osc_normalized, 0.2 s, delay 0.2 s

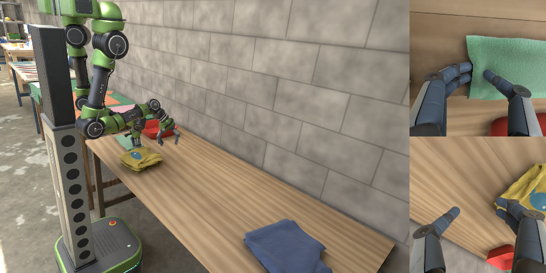R 380 -242 204, 13 0 -99, -76 64 -10, 65, tips 0 -42 146, 12 40 147, -12 41 147. L 363 157 17, 1 11 -99, 5 99 11, 21, tips 0 18 143, 12 -19 145, -12 -20 145. Base. Camera -397 -1404 850, 62 68 -39, 76 -65 7

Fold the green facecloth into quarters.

[0.000, 0.000, 0.000, 0.000, 0.000, 0.000, -0.05, 0.000, 0.000, 0.000, 0.000, 0.000, 0.000, 0.000, 0.000, 0.000, -0.003, 0.008, -0.011, 0.000, 0.000, 0.000, 1.00, 0.000, 0.031, 0.021, 0.000, -0.017, 0.010, 0.000, -0.015, 0.012, 0.000, 0.000, 0.000]
